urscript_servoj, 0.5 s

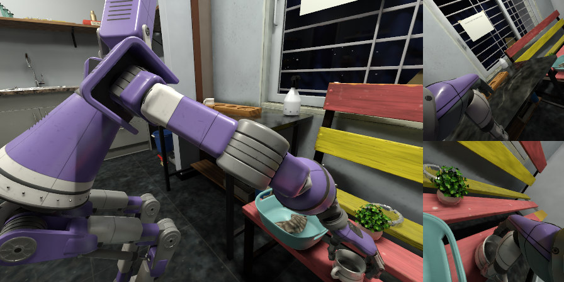R joints 83 70 -79 73 -144 46 -85, 500 -578 53, 0 0 -100, 50 -86 0, 62, tips 15 6 125, 21 82 125, 4 84 126, -13 83 122. L joints 25 60 85 111 107 -108 -17, 318 465 503, 31 -15 -94, -85 40 -35, 88, tips 15 5 125, 21 -98 126, 4 -98 125, -12 -99 122. Torso joints 198. Base. Camera -19 -680 551, 54 77 -33, 81 -58 -3
servoj([1.4430, 1.2305, -1.3785, 1.2777, -2.5104, 0.8012, -1.4822]) # right
rq_move(90) # right
set_thumb([0.015, 0.006, 0.125]) # right
set_index([0.021, 0.082, 0.125]) # right
set_middle([0.004, 0.084, 0.126]) # right
set_ring([-0.013, 0.083, 0.122]) # right
servoj([0.4390, 1.0441, 1.4784, 1.9459, 1.8612, -1.8800, -0.2905]) # left
rq_move(20) # left
set_thumb([0.015, 0.005, 0.125]) # left
set_index([0.021, -0.098, 0.126]) # left
set_middle([0.004, -0.098, 0.125]) # left
set_ring([-0.012, -0.099, 0.122]) # left
set_torso([0.198])
set_base([0.000, 0.000, 0.0000])

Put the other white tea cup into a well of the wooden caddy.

rq_move(137) # right
set_thumb([0.015, 0.018, 0.124]) # right
set_index([0.021, 0.075, 0.125]) # right
set_middle([0.004, 0.079, 0.124]) # right
set_ring([-0.013, 0.077, 0.122]) # right
rq_move(19) # left
set_middle([0.004, -0.099, 0.125]) # left
set_base([0.000, 0.000, 0.0002])
